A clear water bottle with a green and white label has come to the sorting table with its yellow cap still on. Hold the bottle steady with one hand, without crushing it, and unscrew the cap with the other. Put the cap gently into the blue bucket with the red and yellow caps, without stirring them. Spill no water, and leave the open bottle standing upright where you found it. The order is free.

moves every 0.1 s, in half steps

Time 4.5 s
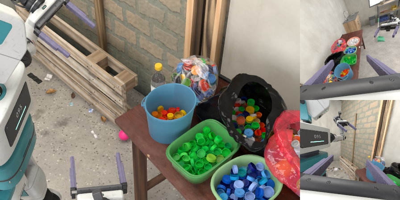C547 R451808484484507598598509515128e395836406 L438771576577550459443525422128e392792654

R500500500500500500476 L500500500500500500460
R501506506 L505504503499498502460
R503514517497502500500 L510510510498496506460
R506528536494504498500 L522522521497492510500
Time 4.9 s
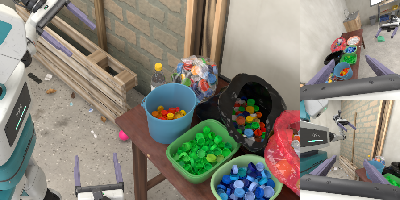C547 R452810486485508599599509514104e395836407 L439772577576552460444522420109e393793654

R508544557491506499500 L535536534496488517460
R512558572488508499500 L545548544494482523462
R515566582487508498500 L551552549494478525500
R515568586488508496500 L555554551494476525500
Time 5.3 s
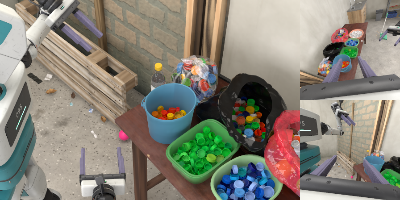C547 R454823502490517598599508509104e396840411 L449782586571562468452509413060e399800652

R515570586488510496500 L553556553494474525500e503528495
R516570585487512498500 L555556554495472524500e486518502
R514570584487512498500 L554556555497472522500e477508505
R513568585488510496500 L554554555497472522500
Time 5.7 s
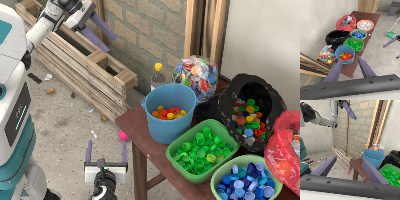C547 R457839521498526597600507500104e398845418 L461795598564574478469498405060e398805652

R516568585490512497500 L555554554498470520500
R516570585488512499500 L555554554499470519500
R516570585487512498500 L555552554499470519500
R516570585488512496500 L554552555500468517500
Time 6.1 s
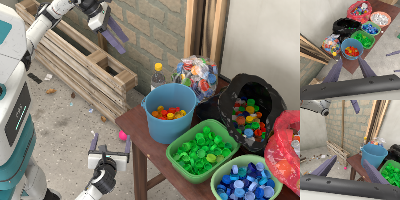C547 R461853540506534594600504492104e401849428 L473807610554583490492493401060e396803653

R517568583490512497500 L554552555501466516500
R516568585490512497500 L555552554500466514500
R518566586491512496500 L557550555501468513500
R518562589492510497500 L557552555504468512500
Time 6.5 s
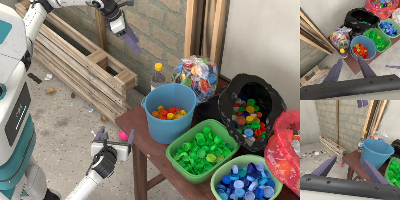C547 R464866557514540591599501485104e404852441 L483818620546589501514494401060e392786654

R518558589 L557554555505466511500e520390475
R519554587496504499500 L556564549503470510500
R520548583496504499500 L552576544503474507500
R514536566 L543578536503480502500
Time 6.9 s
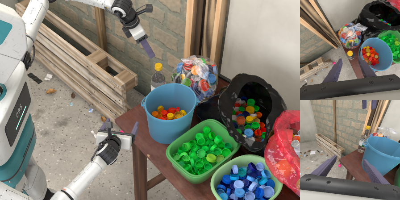C547 R468878578517542589598500482104e408852459 L496835632535592514538500408060e400768648

R510524541 L534576521502488501500
R505512521500502500500 L524562512
L514540505
R500502500 L507520500
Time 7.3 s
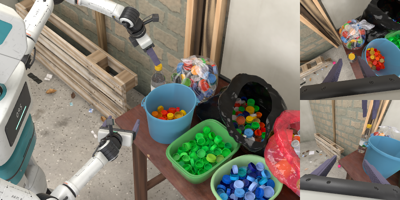C547 R469881582517542589598500481104e408852465 L500846635534593516542500409060e406768645

hold
hold
L500500500
hold
L504506501
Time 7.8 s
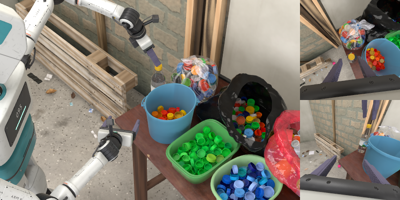C547 R469881582517542589598500481104e408852465 L500847635535592516541500409060e406768645

L513518499
L518534498
L517550500500502500500
L514550500
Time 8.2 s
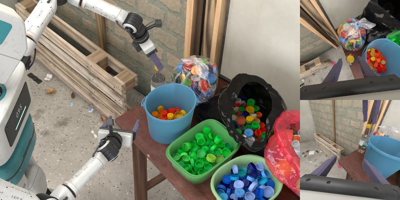C547 R469881582517542589598500481104e408852465 L503854635535593516541500409060e411768643

L507540500
L503522500
L500508500
hold
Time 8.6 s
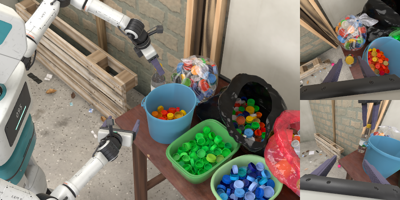C547 R469881582517542589598500481104e408852465 L504860635535592516541500409060e413769642

L500500500500500500496
hold
hold
hold
L500500500500500500496
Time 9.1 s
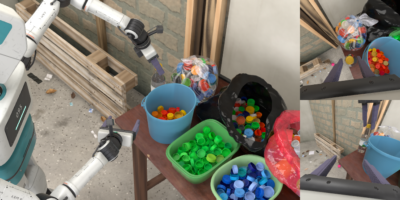C547 R469881582517542589598500481104e408852465 L504860635535592516541500409056e413769642

hold
L500500500500500500496
hold
L500500500500500500496
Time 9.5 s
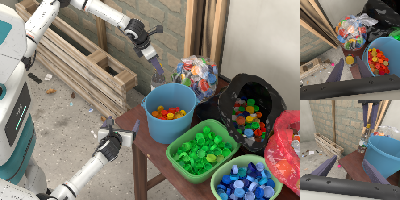C547 R469881582517542589598500481104e408852465 L504860635535592516541500409048e413769642

hold
L500500500500500500496
hold
L500500500500500500496
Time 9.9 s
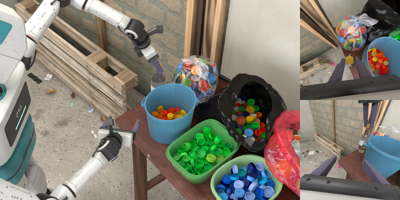C547 R469881582517542589598500481104e408852465 L504860635535592516541500409040e413769642

hold
L500500500500500500496
hold
L500500500500500500496
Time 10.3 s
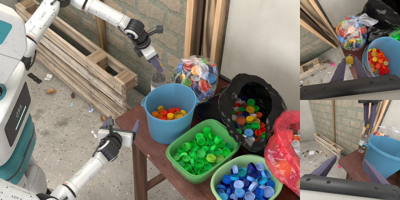C547 R469881582517542589598500481104e408852465 L504860635535592516541500409032e413769642

hold
hold
L500492500
L500482500500500500496
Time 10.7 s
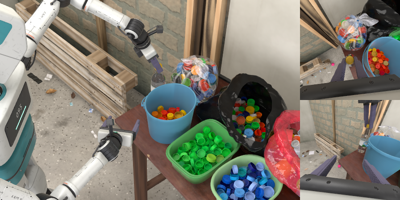C547 R469881582517542589598500481104e408852465 L504860635535592516541500409031e413769642

L489470495501504498500
L469462488501508498500
L446468479500510500500e439526538
L428486471499514502500e429554545
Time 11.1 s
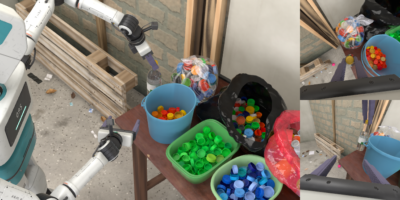C547 R469881582517542589598500481104e408852465 L498853633536592514536500407031e405771647

L419500462499518502500e424606549
L423502446500520500500e440656536
L429500437500520500500e456662513
Re497504505 L434498427500522500500e474602499
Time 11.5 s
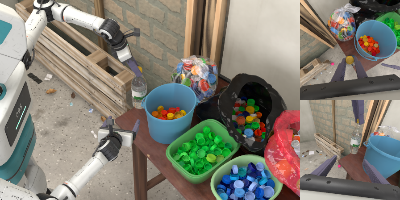C547 R469881582517542589598500481104e408852465 L482853621538592509522500402031e392800654

L440498416499522502500e490532497
L454496399499524502500
L469496392500524500500
L479498392500524500500e552328478
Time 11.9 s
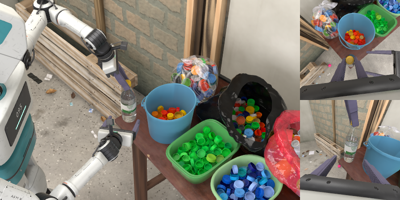C547 R469881582517542589598500481104e408852465 L472853601539592502505500400031e394792654

L483500390499524502500e568348455
L484502395499522502500e569394448
L486500412497518500500e556430452
L491498437497514500500
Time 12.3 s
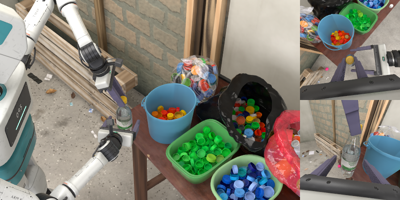C547 R469881582517542589598500481104e408852465 L468853580538592497490501401031e407766644

L493498461497508500500
L497498480498504499500
hold
hold
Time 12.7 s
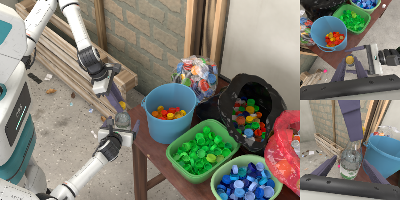C547 R469881582517542589598500481104e408852465 L467853575538592494486500401031e411763641

hold
R500500500500500500497 L500498500500500500507
hold
hold
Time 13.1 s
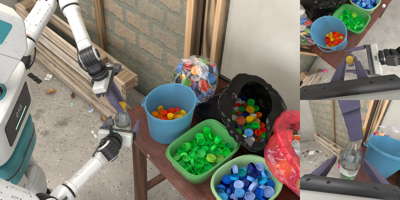C547 R469881582517542589598500481104e408852465 L467853575538592494486500401031e411763641

hold
R500500500500500500497
R500500500500500500497
R500498500500500500497
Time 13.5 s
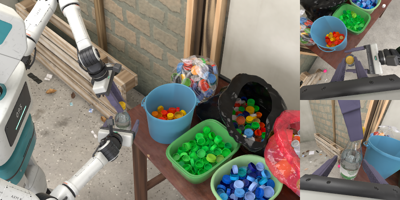C547 R469881582517542589598500481098e408852465 L467853575538592494486500401031e411763641

R500498500500500500497
R500500500500500500497
R500500500500500500497
R500500500500500500497
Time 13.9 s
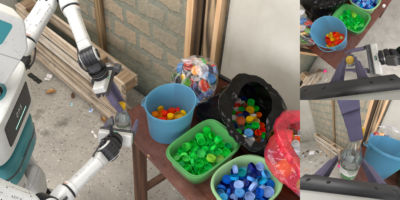C547 R469881582517542589598500481092e408852465 L467853575538592494486500401031e411763641

R500500500500500500497
R500500500500500500497
R498500499500500500497
R498500499500500500497
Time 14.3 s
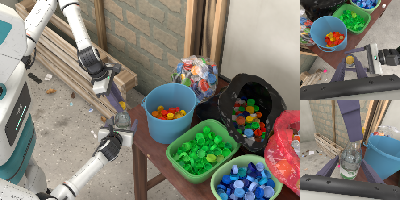C547 R469881582517542589598500481086e408852465 L467853575538592494486500401031e411763641

R500500500500500500497
R500500500500500500497
R500500500500500500497
R500500500500500500497
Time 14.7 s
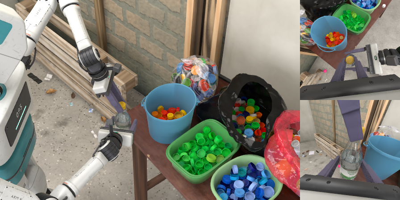C547 R469881582517542589598500481080e408852465 L467853575538592494486500401031e411763641

R500500500500500500497
R500498500500500500497
R500498500500500500497
R500500500500500500497
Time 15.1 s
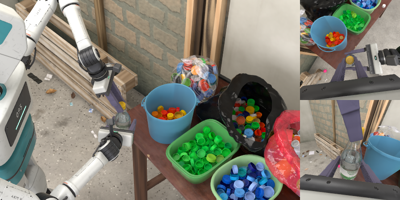C547 R469881582517542589598500481074e408852465 L467853575538592494486500401031e411763641

R498500499500500500497
R497500500500500500497
R500500500500500500497
R500500500500500500497
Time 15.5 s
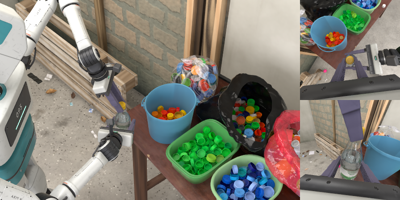C547 R469881582517542589598500481068e408852465 L467853575538592494486500401031e411763641

R500500500500500500497
R500500500500500500497
R500500500500500500497
R500498500500500500497
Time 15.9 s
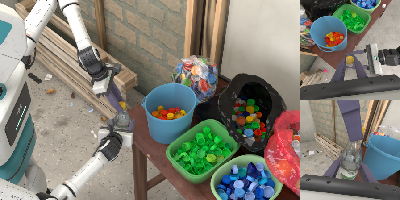C547 R469881582517542589598500481062e408852466 L467853575538592494486500401031e411763641

R500500500500500500497
hold
R500500500500500500497
hold
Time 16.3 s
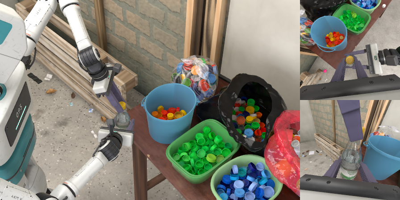C547 R469881582517542589598500481059e408852466 L467853575538592494486500401031e411763641

R498498499500500500497
hold
R500500500500500500497
L500500500500500500521
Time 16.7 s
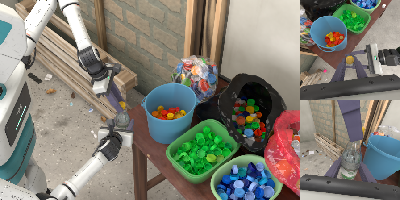C547 R469881582518542589598500481057e408852465 L467853575538592494486500401031e411763641

R500500500500500500497
hold
hold
hold
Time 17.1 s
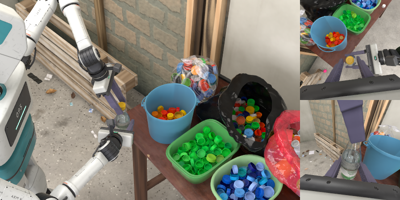C547 R469882582517543589598500481057e408852465 L467853575538592494486500401052e411763641

hold
L500500500504508501500
L500500500512528501500
L500500500520552502500
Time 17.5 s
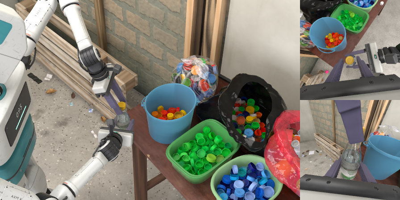C547 R469881582517543589598500481057e408852466 L467853575537593494476504403052e411762640

L500498500531578505500
L498498499535594505500
L498498499535602505500
L500498500534604507500e511496491
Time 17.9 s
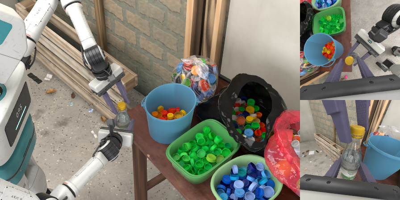C547 R469881582517543589598500481057e408852466 L467853575530595495422522441052e413758637

L500498500531606508500
L500498500530606506500
L500498500527606507500
L498498499524606507500
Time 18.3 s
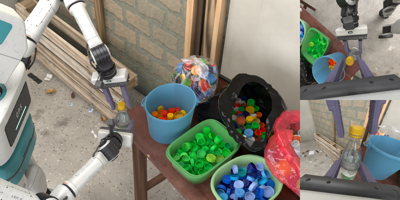C547 R469881582518543589598500481057e408852466 L468853575523597496403523509052e415757635

L500498500521608508500
L500498500521608508500
L500498500519608508500
L500498500516608509500e515514496
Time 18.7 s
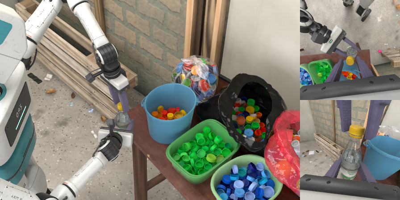C547 R469881582518543589598500481057e408852466 L467852575513599498448509585052e418758633

L500498500513608509500
L498498499510608510500
L498498499509610509500
L500500500506602509500
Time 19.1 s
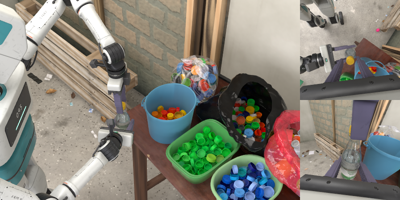C547 R469881582518543589598500481057e408852465 L467852574504600499526500596052e421760632

L500500500504580508500
L500498500504554505500
L500498500502526501500
hold
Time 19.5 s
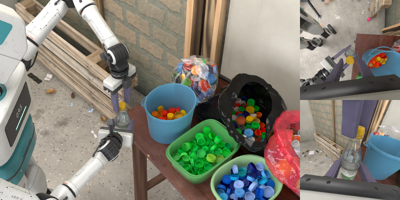C547 R469881582518543589598500481057e408852465 L467852575500600500564500577052e423761631

hold
hold
hold
R498496499
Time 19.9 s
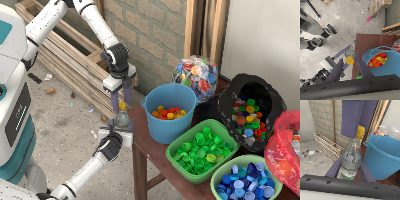C547 R469881582517543589598500481057e408852465 L467852575500600500564500577052e423761631

hold
hold
L500500500500500500493
hold
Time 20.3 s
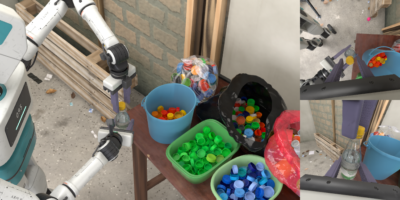C547 R469881582517543589598500481057e408852465 L467852575500600500564500577052e423761631

hold
hold
L498500499500500500493
hold
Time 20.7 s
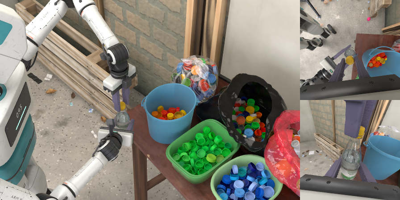C547 R469881582517543589598500481057e408852465 L467852575500600500564500577038e423761631

L500500500500500500493
hold
L500500500500500500493
hold
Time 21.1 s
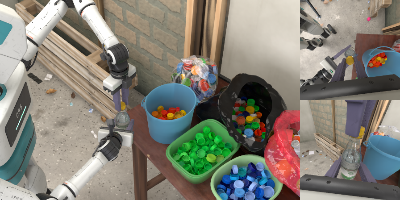C547 R469881582517543589598500481057e408852465 L467852575500600500564500577031e423761631

L500498500500498500493
L500498500500488500500
L500500500500472500500e500502503
L500500500500448500500
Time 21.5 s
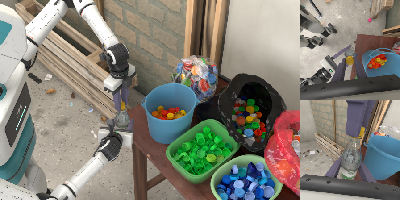C547 R468881582516543589598500482057e408852465 L467852575500600500558500582031e424761631

L500500500500428500500
L500498500500410500500
L500498500500396500500
L500500500500392500500
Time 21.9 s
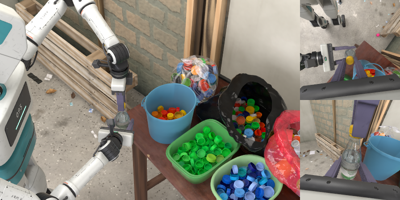C547 R469881582516542589598500482057e408852465 L467852575500600500508500600031e423758629

L498500499500392500500e497484490
R500498500 L498498499500392500500
L498498499500392500500
L498498499500392500500
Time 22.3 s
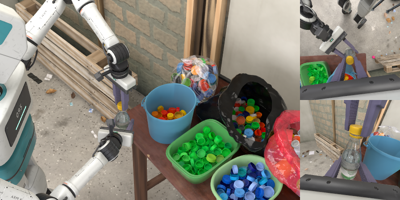C547 R469881582517542589598500481057e408852465 L467851575500600500426500567031e422754627

L501498498500392500500
L501500498500392500500e500494497
L500498500498392499500e499500502
L500500500498392499500e498504506
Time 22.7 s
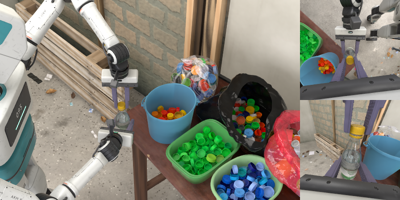C547 R469881582517542589598500481057e408852465 L467851575500600500400500493031e422751625

L500498500500392500500e499500502
L501498498500392500500e500504503
L501498498501392498500e500500500
L501500498500392497500e498502503
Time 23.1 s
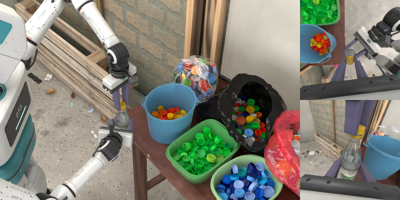C547 R469881582517542589598501481057e408852465 L467851575499600500437500422031e422751625

L501498498498392499500e497498500
L500498500500392500500e499502502
L500498500501392498500e500500500
L500500500501392498500e500502503
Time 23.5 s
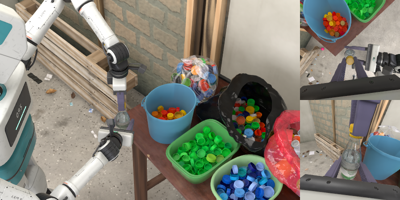C547 R469881582517542589598501481057e408852465 L467851575500600500513500401031e422752625

L503498500500392500500e500498500
L502500501500392500500e498494496
L502498501501392498500e498496499
L500498500501392498500e500498500
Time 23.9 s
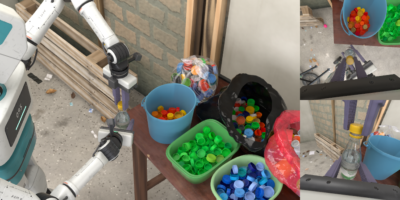C547 R469881582517543589598501481057e408852466 L467851575500600500574500433031e422751625

L500498500500392500500e500500500
L500500500500392500500
L500500500500392500500e497480483
L498498499500406500500
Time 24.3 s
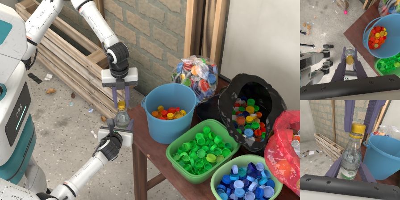C547 R469881582517543589598500481057e408852465 L467851575500600500598500518031e422749623

L500498500500426500500
L500494500500456500500
L500488500500482500500
L498490499
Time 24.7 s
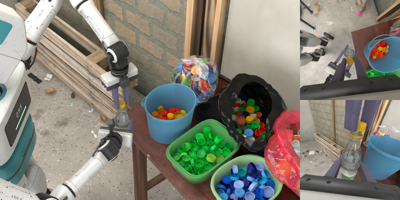C547 R469881582517543589598500481057e408852465 L468849575500600500585500552031e420745621

hold
hold
L500486500500506500500
L502476501500516500500
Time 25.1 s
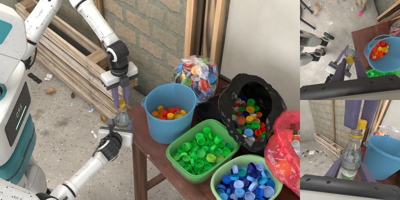C547 R469881582517543589598500481057e408852465 L467848575500600500586500551031e420745621

L515478506501532498500
L532490510502550497500e508520513
L544504514502562494500
L552514517502568494500
